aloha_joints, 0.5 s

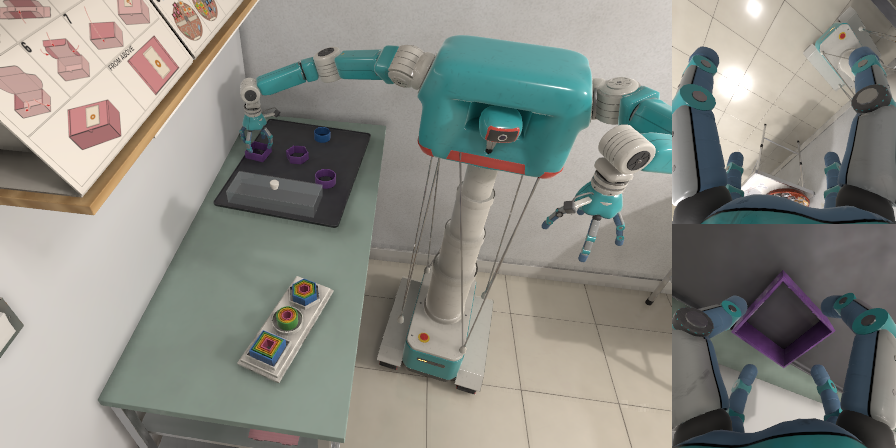R joints -40 65 30 53 83 -73 -60, 3 -813 909, 1 1 -100, 100 -4 1, 84, tips 0 -49 123, 49 0 123, 0 48 123, -48 0 123. L joints 87 54 -60 94 -81 104 -31, 474 213 1222, 0 0 -100, 0 -100 0, 126, tips 0 73 123, 73 0 123, 0 -73 123, -73 0 123. Torso joints 580. Base. Camera 1317 -55 1929, -68 -23 -69, -33 95 1
[1.514, 0.947, -1.046, 1.633, -1.418, 1.809, -0.537, 1.00, 0.000, 0.073, 0.123, 0.073, 0.000, 0.123, 0.000, -0.073, 0.123, -0.073, 0.000, 0.123, -0.706, 1.127, 0.530, 0.926, 1.457, -1.272, -1.045, 0.66, 0.000, -0.049, 0.123, 0.049, 0.000, 0.123, 0.000, 0.048, 0.123, -0.048, 0.000, 0.123, 0.580, 0.000, 0.000, 0.000]

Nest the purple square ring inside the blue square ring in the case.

[1.514, 0.947, -1.046, 1.633, -1.417, 1.809, -0.537, 1.00, 0.000, 0.073, 0.123, 0.073, 0.000, 0.123, 0.000, -0.073, 0.123, -0.073, 0.000, 0.123, -0.619, 1.101, 0.473, 0.841, 1.425, -1.238, -1.088, 0.67, 0.000, -0.049, 0.123, 0.049, 0.000, 0.123, 0.000, 0.049, 0.123, -0.049, 0.000, 0.123, 0.580, 0.000, 0.000, 0.000]
